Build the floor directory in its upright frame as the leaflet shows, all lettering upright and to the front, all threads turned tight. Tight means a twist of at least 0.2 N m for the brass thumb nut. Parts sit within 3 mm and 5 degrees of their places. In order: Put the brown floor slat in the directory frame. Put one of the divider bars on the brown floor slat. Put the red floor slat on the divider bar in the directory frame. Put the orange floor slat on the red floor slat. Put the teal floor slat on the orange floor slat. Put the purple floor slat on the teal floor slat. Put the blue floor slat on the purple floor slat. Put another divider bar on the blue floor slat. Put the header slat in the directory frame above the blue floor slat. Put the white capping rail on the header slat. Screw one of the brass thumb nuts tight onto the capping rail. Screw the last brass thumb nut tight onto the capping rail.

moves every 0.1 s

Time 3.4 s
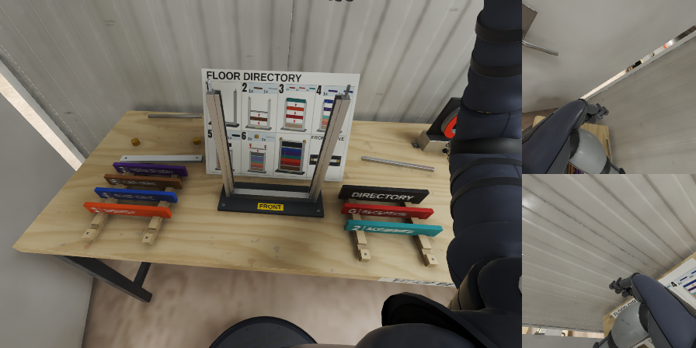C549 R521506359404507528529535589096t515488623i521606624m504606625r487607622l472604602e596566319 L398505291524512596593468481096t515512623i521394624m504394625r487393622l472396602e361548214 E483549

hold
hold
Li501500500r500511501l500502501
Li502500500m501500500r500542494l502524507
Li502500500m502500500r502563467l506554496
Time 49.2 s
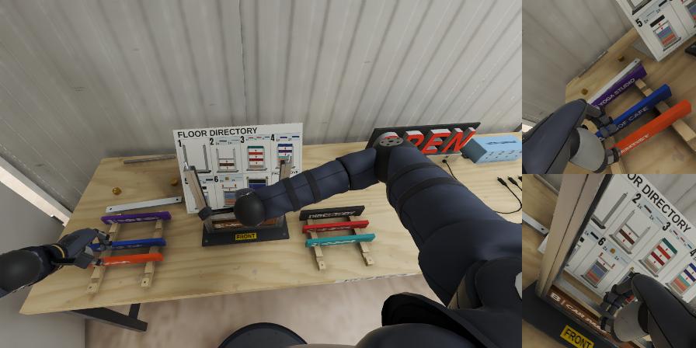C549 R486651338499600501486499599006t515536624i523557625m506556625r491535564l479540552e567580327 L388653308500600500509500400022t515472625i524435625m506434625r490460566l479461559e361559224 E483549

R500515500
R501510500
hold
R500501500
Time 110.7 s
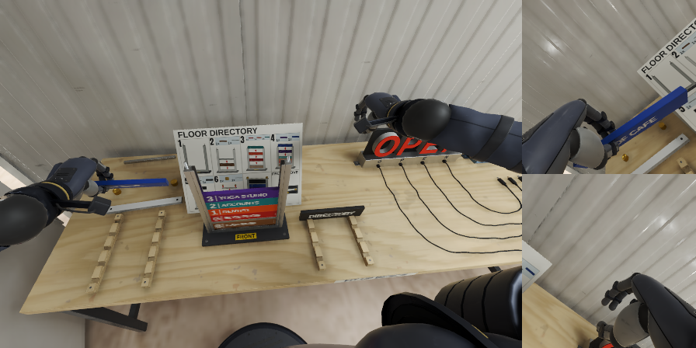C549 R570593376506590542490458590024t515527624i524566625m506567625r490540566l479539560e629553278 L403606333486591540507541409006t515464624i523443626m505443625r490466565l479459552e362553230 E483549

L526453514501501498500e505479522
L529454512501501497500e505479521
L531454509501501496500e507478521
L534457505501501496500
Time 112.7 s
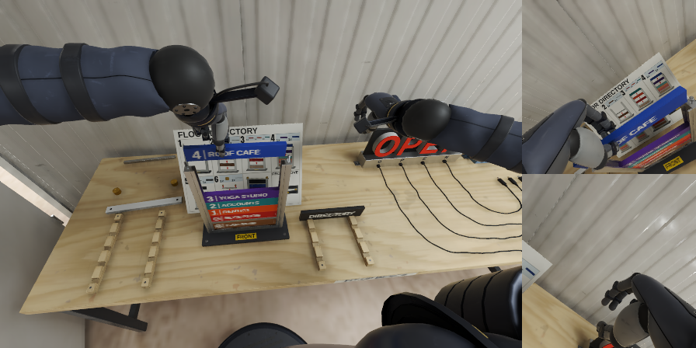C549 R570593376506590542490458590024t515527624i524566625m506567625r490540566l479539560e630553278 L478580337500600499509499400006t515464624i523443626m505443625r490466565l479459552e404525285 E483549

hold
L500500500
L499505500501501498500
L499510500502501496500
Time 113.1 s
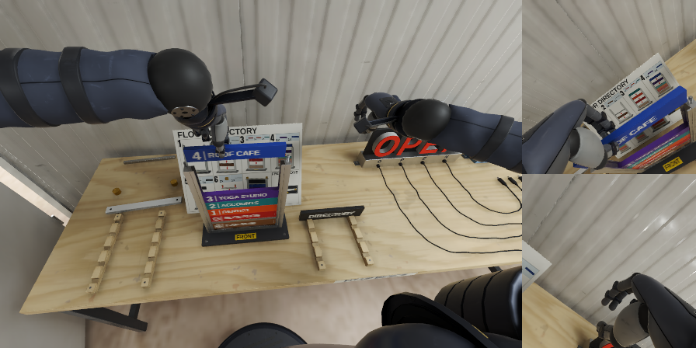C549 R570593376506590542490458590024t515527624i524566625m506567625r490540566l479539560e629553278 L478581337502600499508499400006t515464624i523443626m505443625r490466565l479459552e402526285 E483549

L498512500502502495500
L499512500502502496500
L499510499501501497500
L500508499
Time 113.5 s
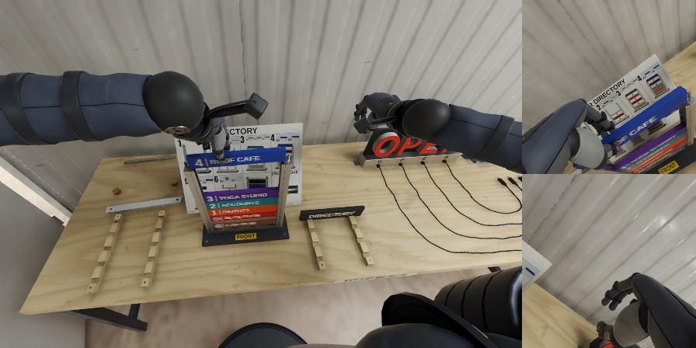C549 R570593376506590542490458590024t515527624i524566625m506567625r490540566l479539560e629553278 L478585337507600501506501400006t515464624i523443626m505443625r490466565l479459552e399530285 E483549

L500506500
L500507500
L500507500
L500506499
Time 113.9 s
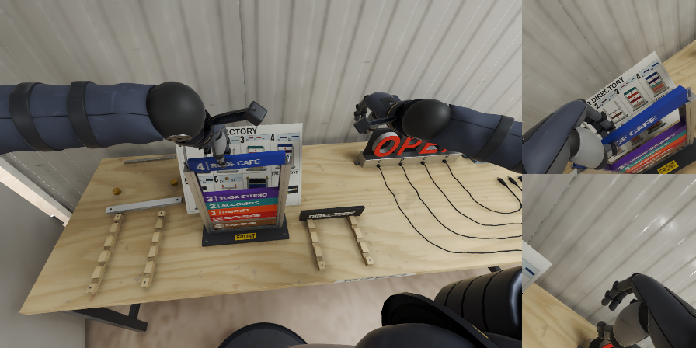C549 R570593376506590542490458590024t515527624i524566625m506567625r490540566l479539560e629553278 L478589337507600501506501400006t515464624i523443626m505443625r490466565l479459552e399532285 E483549

hold
L499501500
hold
hold
L499506500500500501500
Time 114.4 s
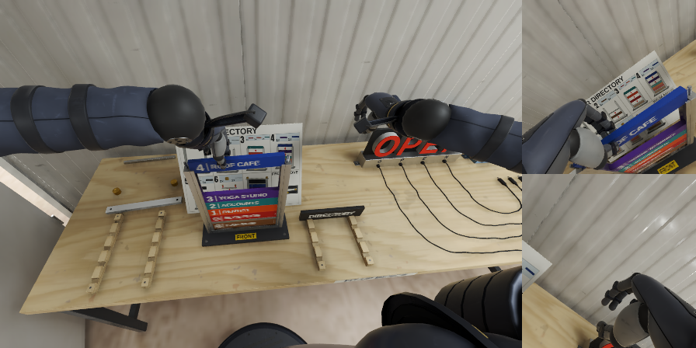C549 R570593376506590542490458590024t515527624i524566625m506567625r490540566l479539560e629553278 L477589337507600501506501400006t515464624i523443626m505443625r490466565l479459552e399533285 E483549

L499514500500500502500e502502502
L499522500
L498526500
L498530500
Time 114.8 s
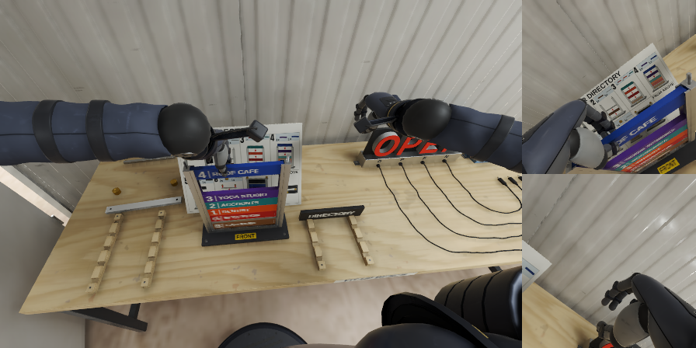C549 R570592376506590542490458590024t515527624i524566625m506567625r490540566l479539560e629553278 L477596337505600501506501400006t515464624i523443626m505443625r490466565l479459552e399536287 E483549

L498530500
L498528500
L498524500e502512503
L499518500e501507502
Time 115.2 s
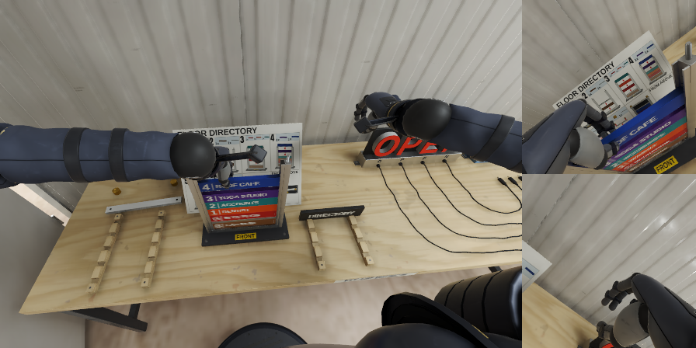C549 R570592376506590542490458590024t515527624i524566625m506567625r490540566l479539560e629553278 L477609337505600501506501400006t516464624i523443626m505443625r490466565l479459552e400543288 E483549

L499511500
L499506500
hold
hold
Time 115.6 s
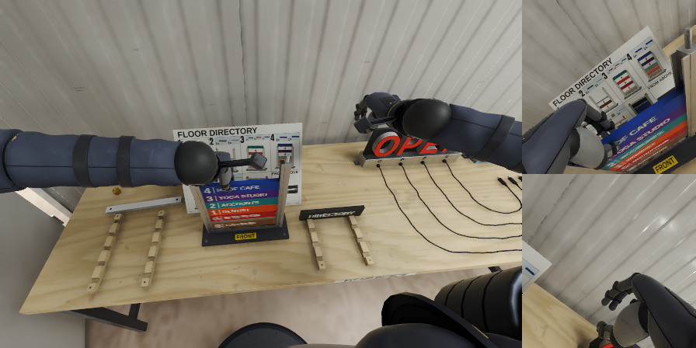C549 R570592376506590542490458590024t515527624i524566625m506567625r490540566l479539560e629553278 L477612337505600501506501400006t515464624i523443626m505443625r490466565l479459552e400544289 E483549

Lt502482493i498508497m500509496
Lt500501500i500501500m500501500
Lt500501500i500499500m500499500
Lt500502500i500498500m500497500
Lt500503500i500496500m500496500
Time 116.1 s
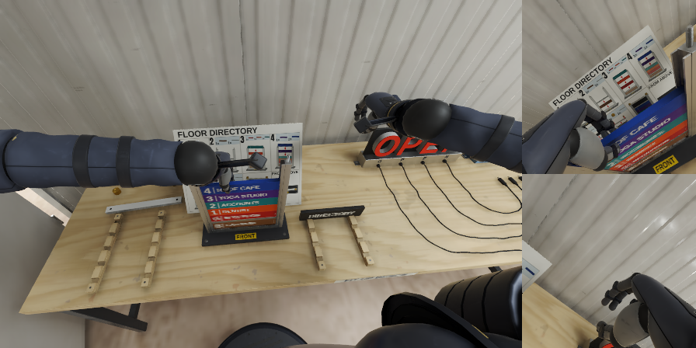C549 R570592376506590542490458590024t515527624i524566625m506567625r490540566l479539560e629553278 L477612337505600501506501400011t516467624i523440627m506441626r490466565l479459552e401544289 E483549

Lt500507500i500490500m500492500r500498500l500500502
Li500493499m500494500r500497499l500502503
Lt500503500r500497499l500501505
Li500500499r500497499
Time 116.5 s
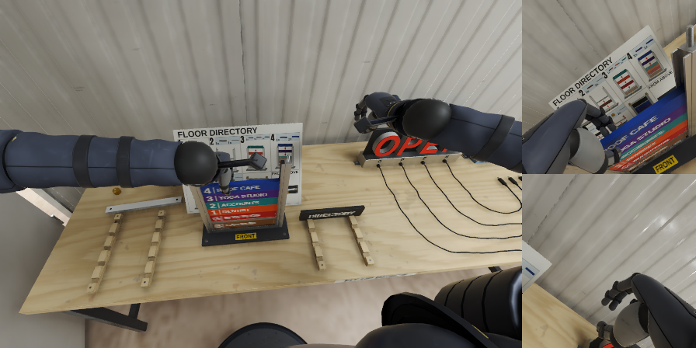C549 R570592376506590542490458590024t515527624i524566625m506567625r490540566l479539560e629553278 L477612337505600501506501400024t515473624i523433626m506434626r491463564l479461557e400544289 E483549

Lr500498500l500500503
Lm501500500
Lr500499501
L500499500l500500501
hold
L500496500r500499501
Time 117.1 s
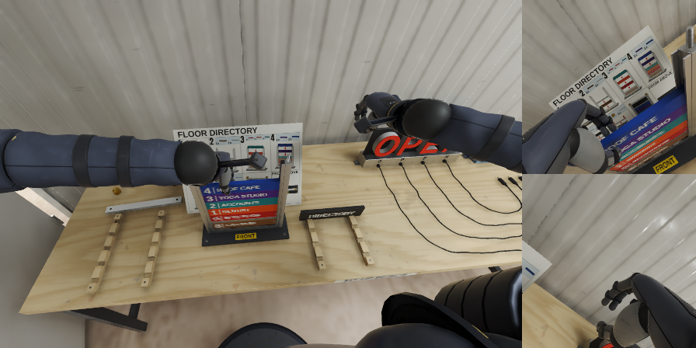C549 R570592376506590542490458590024t515527624i524566625m506567625r490540566l479539560e629553278 L477612337505600501506501400024t515473624i523434625m507434626r491461565l478461559e400544289 E483549

L500492499
L500488499
L500486500
L500488500
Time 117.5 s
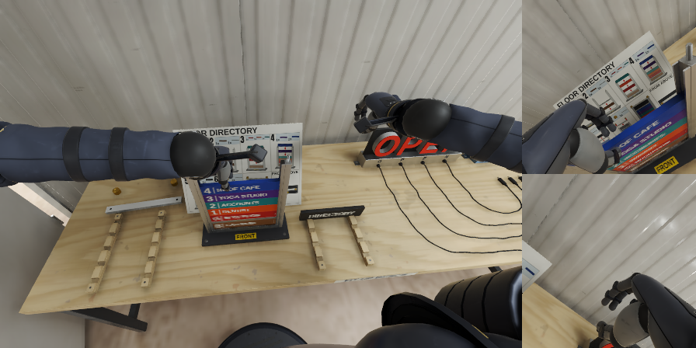C549 R570592376506590542490458590024t515527624i524566625m506567625r490540566l479539560e629553278 L477607337505600501506501400024t515473624i523434625m507434626r491460566l478461559e400542288 E483549

hold
L500498500
hold
hold
L499487499501500500500
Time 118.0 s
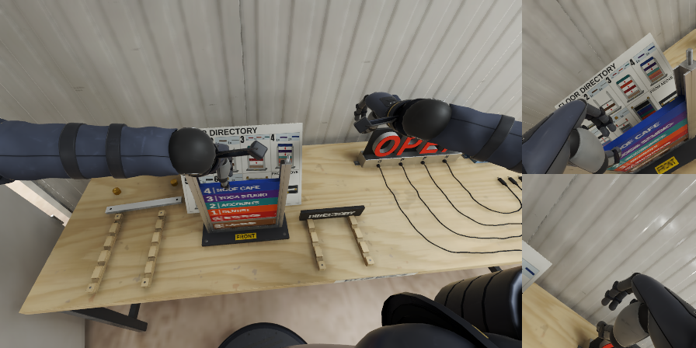C549 R570592376506590542490458590024t515527624i524566625m506567625r490540566l479539560e629553278 L477606337505600501506501400024t515473624i523434625m507434626r491460566l478461559e400541288 E483549

L496472498503499500500e497482494
L489459496508498500500e489477487
L481453494514497499500e482478480
L472457492517496499500e474483474
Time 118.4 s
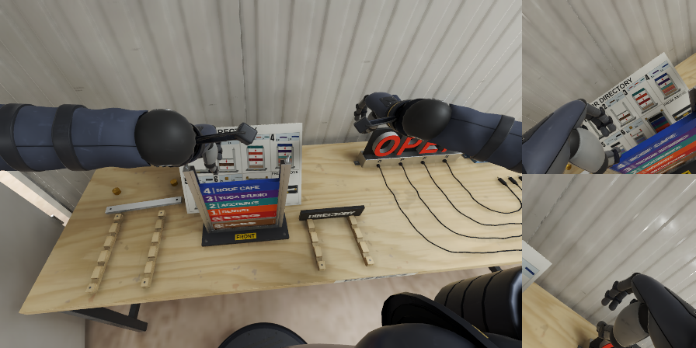C549 R570593376506590542490458590024t515527624i524566625m506567625r490540566l479539560e629553278 L472588336506598516509516402024t515473624i523434625m507434626r491460566l478461559e395533282 E483549

L464464490518496500500e469489469
L457471489516495500500e465496464
L452477489514495501500e464501459
L449483490509494502500e465503456
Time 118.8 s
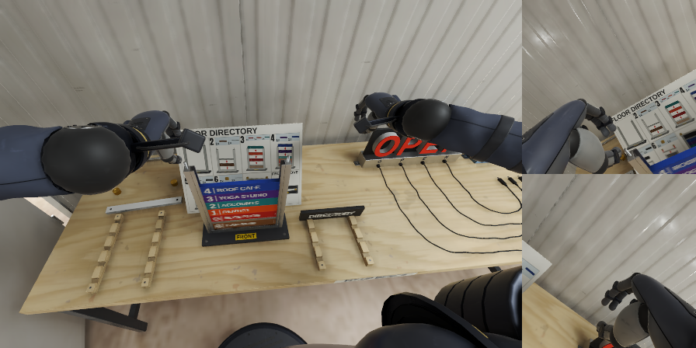C549 R570593376506590542490458590024t515527624i524566625m506567625r490540566l479539560e629553278 L456577332504593537515536408024t515473624i523434625m507434626r491460566l478461559e381530267 E483549

L447488490505494503500e470504454
L446494490501494504500e473506454
L446499490499494504500e476510454
L446504491499493503500e479514455
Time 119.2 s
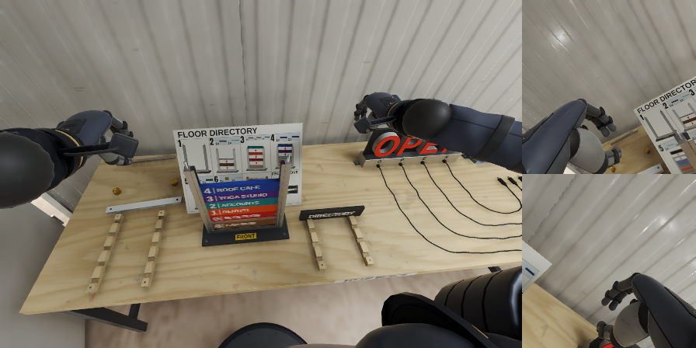C549 R570592376506590542490458590024t515527624i524566625m506567625r490540566l479539560e629553278 L433574329496591540521540411024t515473624i523434625m507434626r491460566l478461559e369533248 E483549

L446508490499493503500e484515456
L447511489499493504500
L448513488499494504500
L448515487499494504500
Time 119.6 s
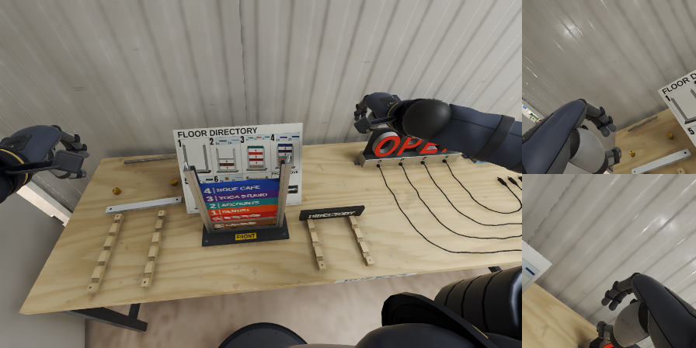C549 R570592376506590542490458590024t515527624i524566625m506567625r490540566l479539560e629553278 L410578324488592538528540413024t515473624i523434625m507434626r491460566l478461559e362541229 E483549

L449515485499493503500
L449515483498493504500
L450514482497494505500
L451513480497494505500
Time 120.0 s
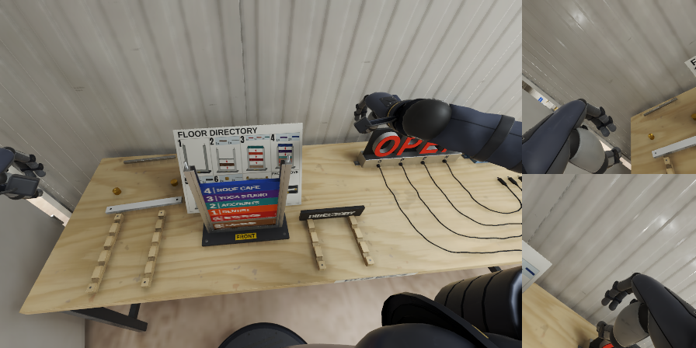C549 R570592376506590542490458590024t515527624i524566625m506567625r490540566l479539560e629553278 L385585316478592533534539415024t515473624i523434625m507434626r491460566l478461559e361549211 E483549

L451512479497494505500
L451512478498494504500
L452511477499495504500
L455510478500496503500
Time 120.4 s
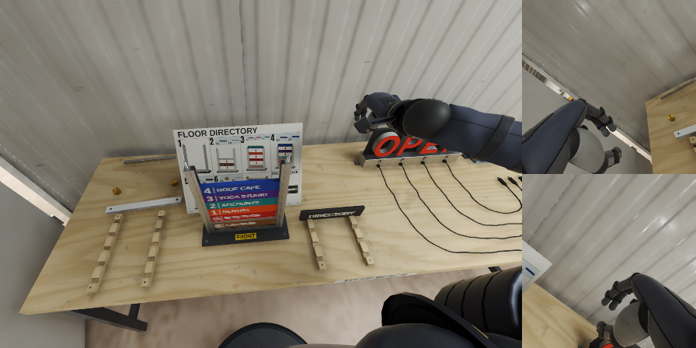C549 R570592376506590542490458590024t515527624i524566625m506567625r490540566l479539560e629553278 L364590306470591529538539416024t515473624i523434625m507434626r491460566l478461559e364554196 E483549

L461508481500497502500e510512472
L473506487e507510481
L484503492501499500500
L493502496
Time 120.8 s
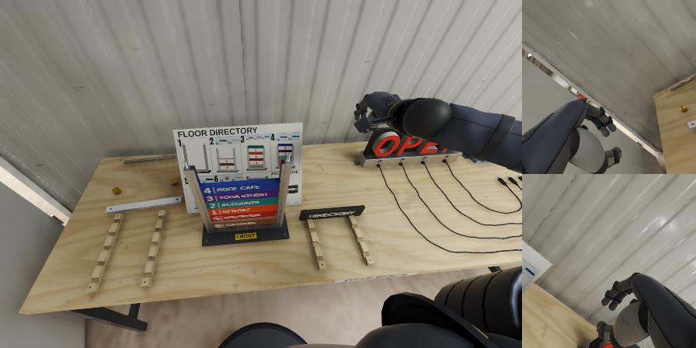C549 R570592376506590542490458590024t515527624i524566625m506567625r490540566l479539560e629553278 L354592301469590529540540418024t515473624i523434625m507434626r491460566l478461559e367557187 E483549

L498501499
hold
hold
B501500500
B510500500
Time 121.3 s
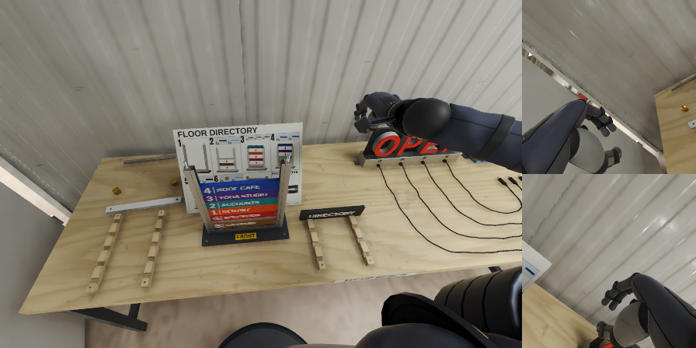C549 R570592376506590542490458590024t515527624i524566625m506567625r490540566l479539560e629553278 L353592301469590529540540418024t515473624i523434625m507434626r491460566l478461559e367557187 E483549

B524500500
B539500500
B546500500
L498503505499500500500 B545500500
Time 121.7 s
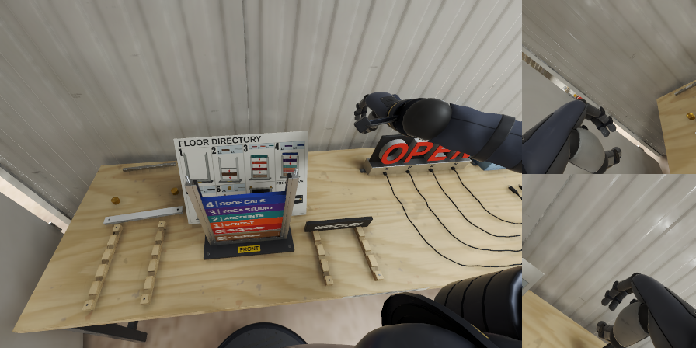C549 R570592376506590543490458590024t515527624i524566625m506567625r490540566l479539560e629553278 L353592301469590529540540418024t515473624i523434625m507434626r491460566l478461559e367557187 E483549

B535500500
B519500500
B506500495
B500500482
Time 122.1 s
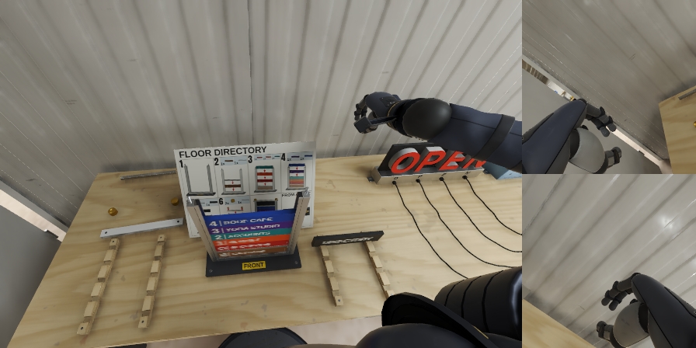C549 R570593376506591542490459591024t515527624i524566625m506567625r490540566l479539560e630553276 L353593301469591528540540417024t515473624i523434625m507434626r491460566l478461559e368557186 E483549

R502499497 L502498498 B499500464
L501500504 B499500449
R502502502500500500500 B500500438
L501500502 B500500431
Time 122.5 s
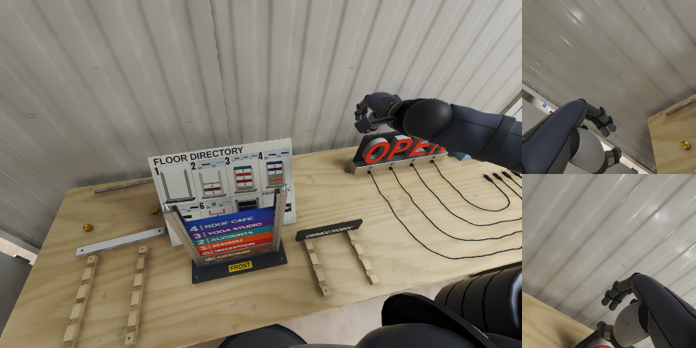C549 R571592376506590542490458590024t515527624i524566625m506567625r490540566l479539560e630553277 L354592302469590529540540418024t515473624i523434625m507434626r491460566l478461559e367557187 E483549

B500500429
B500500432
B500500440
B500500452
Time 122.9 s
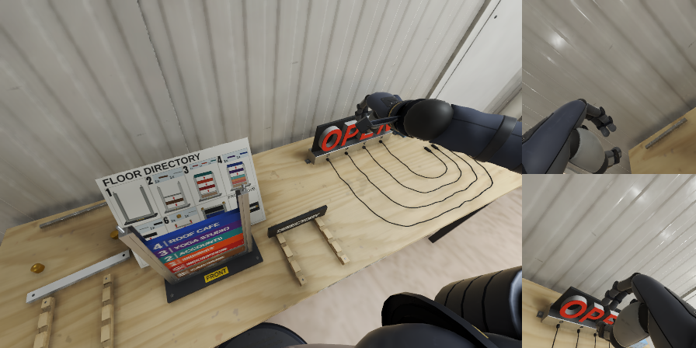C549 R571592376506590543490458590024t515527624i524566625m506567625r490540566l479539560e629553278 L354592302468590529540540418024t515473624i523434625m507434626r491460566l478461559e367557187 E483549

B500500466
R499499500 L499500498 B500500483
R498499500
L499500498
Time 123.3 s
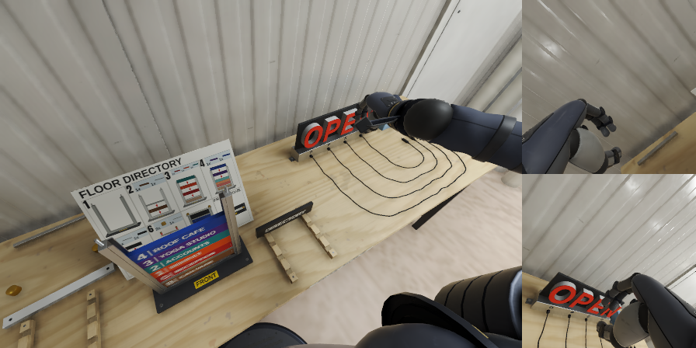C549 R570592376506590543490458590024t515527624i524566625m506567625r490540566l479539560e629553278 L353592302468590529540540418024t515473624i523434625m507434626r491460566l478461559e367557187 E483549

L499500499
hold
hold
hold
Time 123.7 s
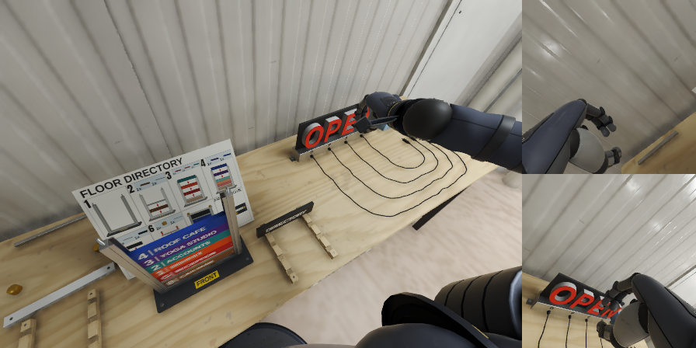C549 R570592376506590543490458590024t515527624i524566625m506567625r490540566l479539560e629553278 L353592301469590529540540418024t515473624i523434625m507434626r491460566l478461559e367557187 E483549

R500502500 L500502500
R500507500e500507500 L500507500e500507500
R500514500e500515500 L500514500e500515500
R500520500e500521500 L500520500e500521500
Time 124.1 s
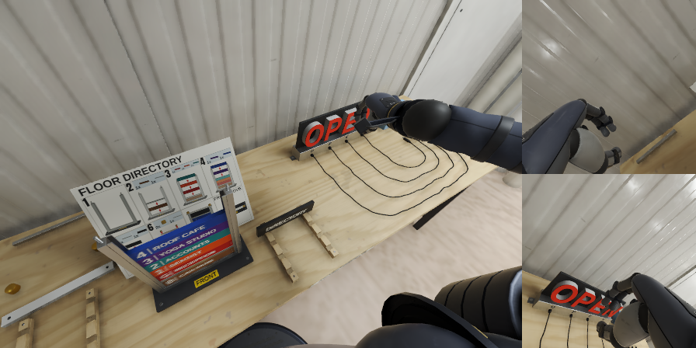C549 R570593376506590543490458590024t515527624i524566625m506567625r490540566l479539560e629553278 L353592301469590529540540418024t515473624i523434625m507434626r491460566l478461559e367557187 E483549

R500524500e500522500 L500525500e500522500
R500526500e500522500 L500526500e500522500
R500525500e500521500 L500525500e500521500
R500521500e500521500 L500521500e500520500
